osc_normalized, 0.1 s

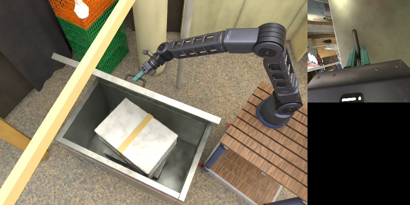R 858 390 1148, 32 80 -51, 14 -57 -81, 12. Camera 308 883 2269, 30 -35 -89, -78 -63 -2

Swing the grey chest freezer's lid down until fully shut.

[-0.033, 0.130, -0.057, -0.039, -0.009, -0.001, 1.00]
